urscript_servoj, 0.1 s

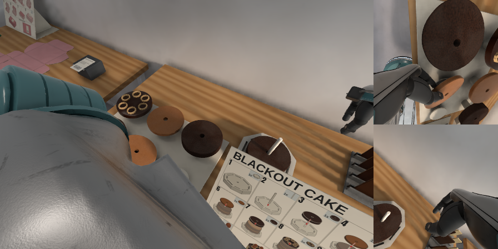R joints 84 10 -78 81 51 -75 52, 551 38 1138, 1 0 -100, 94 34 1, 17, tips 15 25 125, 15 70 126, 7 43 75. L joints -45 -1 64 101 92 -82 82, 91 451 928, 91 -41 -8, 7 -3 100, 0, tips 15 -40 124, 15 -63 126, 7 -45 62. Torso joints 435. Base. Head 52 52. Camera 78 59 1485, 38 48 -79, 79 -62 0
servoj([1.4613, 0.1668, -1.3615, 1.4208, 0.8830, -1.3031, 0.9018]) # right
rq_move(210) # right
set_thumb([0.015, 0.025, 0.125]) # right
set_index([0.015, 0.070, 0.126]) # right
set_middle([0.007, 0.043, 0.075]) # right
servoj([-0.7931, -0.0152, 1.1248, 1.7597, 1.6041, -1.4327, 1.4255]) # left
rq_move(255) # left
set_thumb([0.015, -0.040, 0.124]) # left
set_index([0.015, -0.063, 0.126]) # left
set_middle([0.007, -0.045, 0.062]) # left
set_torso([0.435])
set_base([0.000, 0.000, 0.0000])
set_head([0.9048, 0.9086])

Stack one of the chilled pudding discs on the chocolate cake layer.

servoj([1.4611, 0.1676, -1.3614, 1.4216, 0.8830, -1.3030, 0.9020]) # right
set_thumb([0.015, 0.025, 0.124]) # right
set_index([0.015, 0.069, 0.126]) # right
servoj([-0.8037, -0.0167, 1.1588, 1.7672, 1.6905, -1.4745, 1.4208]) # left
set_thumb([0.016, -0.048, 0.122]) # left
set_index([0.017, -0.055, 0.123]) # left
